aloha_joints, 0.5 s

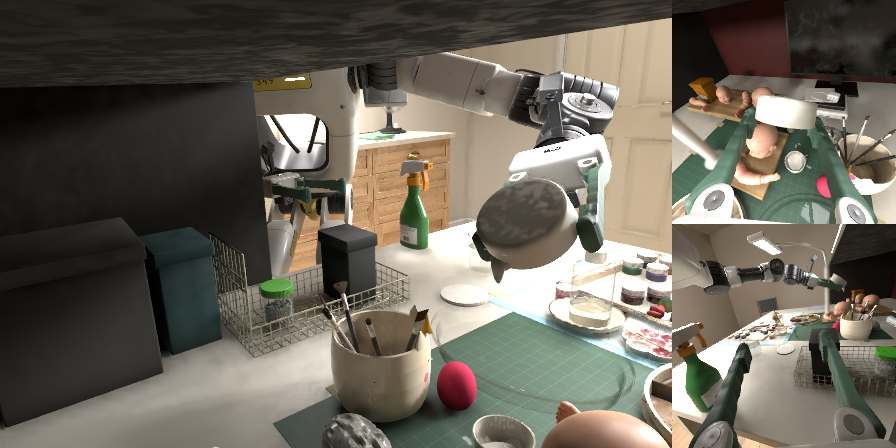R joints 69 16 -114 128 53 -26 -170, 325 164 184, 47 88 0, 88 -47 0, 106. L joints 85 61 -48 77 -26 5 52, 831 494 239, 87 -35 -34, -45 -85 -28, 82. Torso joints 366. Camera 1275 395 377, -94 -21 -27, -20 98 -5
[1.483, 1.068, -0.844, 1.342, -0.449, 0.083, 0.900, 0.66, 1.209, 0.282, -1.990, 2.229, 0.931, -0.456, -2.970, 0.86, 0.366]

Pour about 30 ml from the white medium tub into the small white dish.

[1.490, 1.067, -0.843, 1.336, -0.461, 0.092, 0.900, 0.56, 1.210, 0.281, -1.988, 2.227, 0.930, -0.459, -2.967, 0.86, 0.366]
